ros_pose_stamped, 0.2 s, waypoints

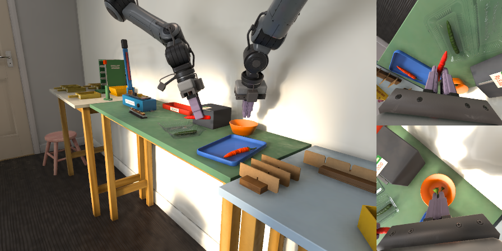R 523 -8 83, 29 31 -91, 78 -63 3, 3. L 362 62 84, 21 -30 -93, 77 64 -3, 13. Base. Camera -158 -547 276, 59 76 -28, 79 -61 1
right_pose: {position: {x: 0.5228, y: -0.0078, z: 0.0829}, orientation: {x: -0.879, y: -0.424, z: -0.202, w: 0.080}}
right_gripper: {position: 0.0026}
left_pose: {position: {x: 0.3622, y: 0.0618, z: 0.0842}, orientation: {x: 0.414, y: 0.891, z: -0.093, w: 0.164}}
left_gripper: {position: 0.0127}
base: {forward: 0.0000, left: 0.0000, turn_left: 0.000}

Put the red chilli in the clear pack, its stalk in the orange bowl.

right_pose: {position: {x: 0.5331, y: -0.0016, z: 0.0383}, orientation: {x: -0.891, y: -0.402, z: -0.198, w: 0.068}}
right_gripper: {position: 0.0001}
left_pose: {position: {x: 0.3583, y: 0.0905, z: 0.0813}, orientation: {x: 0.269, y: 0.945, z: -0.117, w: 0.146}}
left_gripper: {position: 0.0105}
base: {forward: -0.0001, left: 0.0001, turn_left: 0.000}
